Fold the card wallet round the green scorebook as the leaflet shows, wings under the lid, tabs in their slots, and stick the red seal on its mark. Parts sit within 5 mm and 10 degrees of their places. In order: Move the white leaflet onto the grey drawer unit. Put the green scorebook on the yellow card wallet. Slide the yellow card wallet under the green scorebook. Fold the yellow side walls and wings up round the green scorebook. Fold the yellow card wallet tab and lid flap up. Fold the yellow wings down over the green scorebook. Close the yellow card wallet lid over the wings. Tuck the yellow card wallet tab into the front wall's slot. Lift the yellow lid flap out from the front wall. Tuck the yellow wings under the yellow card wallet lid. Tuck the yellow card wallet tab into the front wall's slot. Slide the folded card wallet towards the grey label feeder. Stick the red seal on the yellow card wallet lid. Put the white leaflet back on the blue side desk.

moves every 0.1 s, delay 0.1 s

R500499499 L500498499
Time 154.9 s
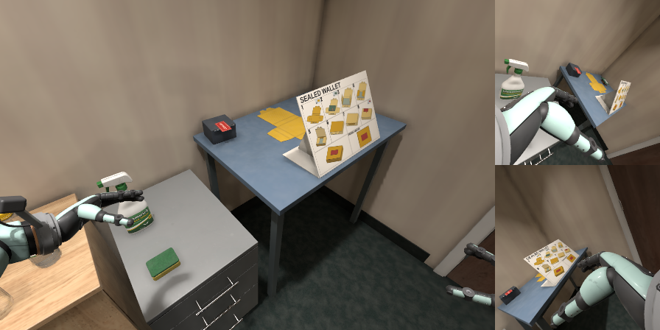C539 R583595298438526574575495565081t513490603i518589604m503590605e604604180 L442583324595523520526472408081t513510603i518411604m503411605e368582233 E512531

R500495499e496502500 L500495499e497490500
R500487499e490501501 L500487498e494475500
R500479498501500500500e487496501 L500479498501500500500e493464500
R500476498e488492502 L500477498e494461501
R500479499e490490503 L500479498e495465502
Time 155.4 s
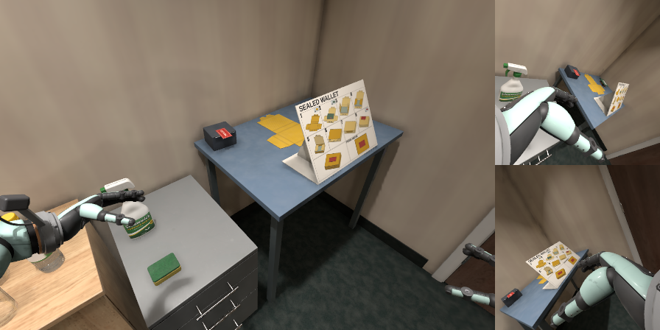C538 R584595302438525574576495565081t513490603i518589604m503590605e601610185 L443583328595523520526472407081t513510603i518411604m503411605e366576237 E512531

R500485500e490491502 L500484500e497472502
R501494500499500500500e492497502 L500493501499500500500e498482502
Re496501501 Le499493502
hold
hold
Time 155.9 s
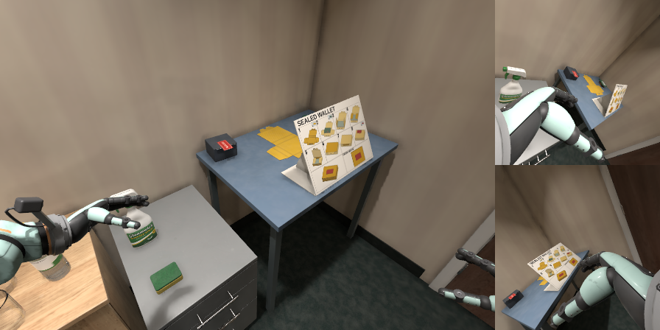C536 R585597304438526574575495565081t513490603i518589604m503590605e598614188 L443585331595523519525472408081t513510603i518411604m503411605e365573240 E512531

hold
hold
B501498501
B504494503
R501499500 B507490506
B510485508
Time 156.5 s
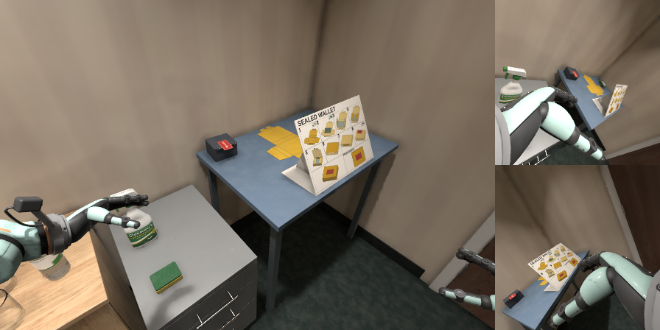C536 R585597304438526574575495565081t513490603i518589604m503590605e600614189 L444585331596522519525472408081t513510603i518411604m503411605e367573241 E512531

B513480511
B516476514
B519472516
B522468518
B524464520
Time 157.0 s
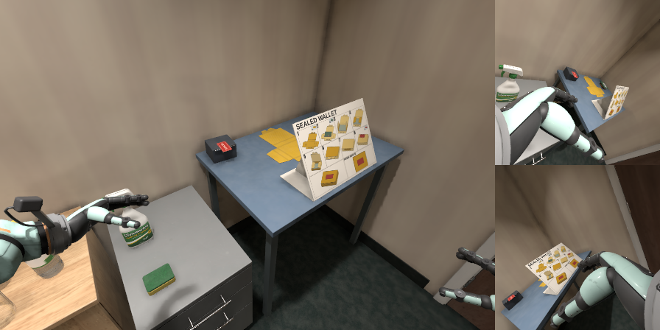C536 R585597304438526574575495565081t513490603i518589604m503590605e601614190 L444585331595523519525472408081t513510603i518411604m503411605e368573241 E512531

B527460522
B530457524
B532454526
B533451527
B535448529
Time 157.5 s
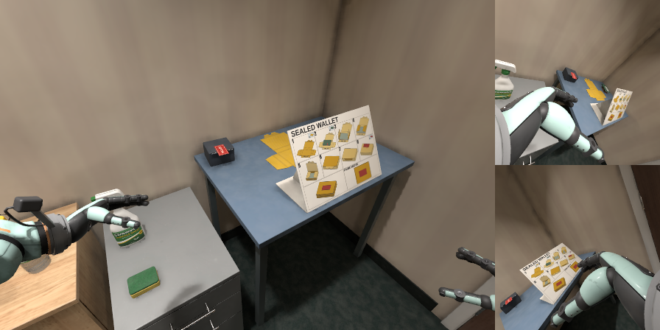C536 R585597304438526574575495565081t513490603i518589604m503590605e602614191 L443585331595523519525472408081t513510603i518411604m503411605e368573240 E512531

B537446530
B539444532
B540443533
B540442533
B541441533
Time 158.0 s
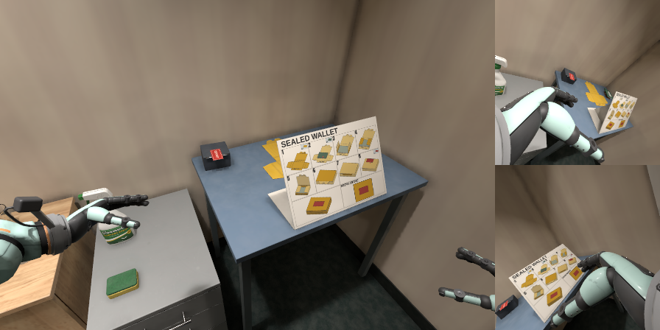C536 R585597304438526574575495565081t513490603i518589604m503590605e602614191 L443585331595523519526472408081t513510603i518411604m503411605e368573240 E512531

B541440533
B541440533
B541441533
B542441533
B540443533
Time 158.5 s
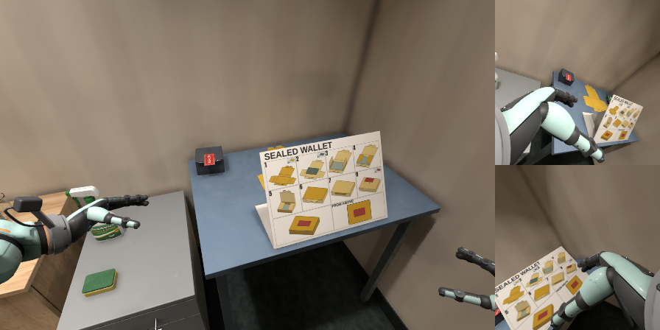C536 R585597305438526574575495565081t513490603i518589604m503590605e602614191 L443585331595523519526472408081t513510603i518411604m503411605e368573241 E512531

B539444532
B538445531
B537447530
B535450528
L499499500 B532453526
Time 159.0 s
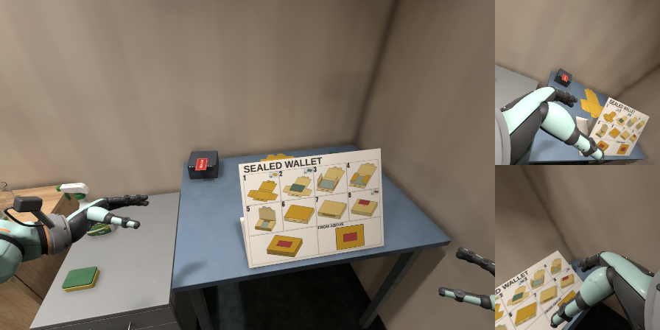C536 R585597304438526574575495565081t513490603i518589604m503590605e601614190 L443585331595523519526472408081t513510603i518411604m503411605e367573240 E512531

B530455525
B528458524
B526462521
B523466519
B521470517
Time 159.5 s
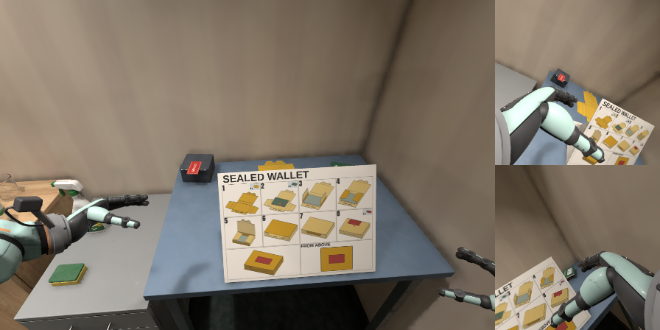C536 R585597304438526574575496565081t513490603i518589604m503590605e599614190 L443585331595523519526472408081t513510603i518411604m503411605e366573240 E512531

B518474515
B514479512
B511483509
B509487507
B505492505
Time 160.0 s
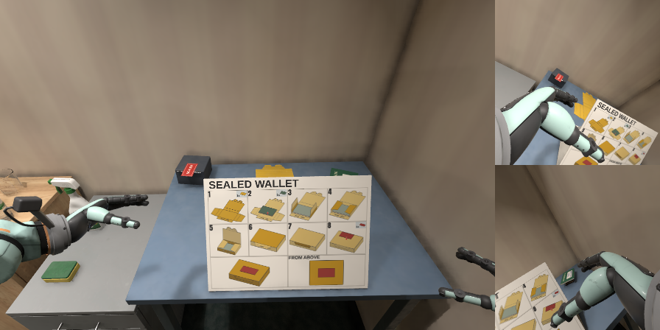C536 R585597304438526574575496565081t513490603i518589604m503590605e598614188 L443585330595523519526472408081t513510603i518411604m503411605e365573240 E512531

hold
hold
hold
hold
hold
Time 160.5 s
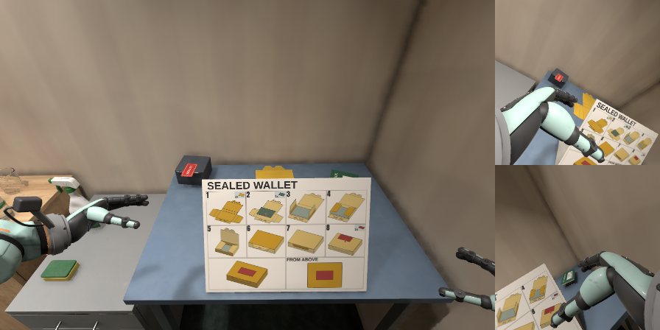C536 R585597304438526574575495565081t513490603i518589604m503590605e598614188 L443585331595523519525472408081t513510603i518411604m503411605e366573241 E512531

hold
hold
L500499502
L498501507500499500500e502508505
L498503513499498499500e504516509
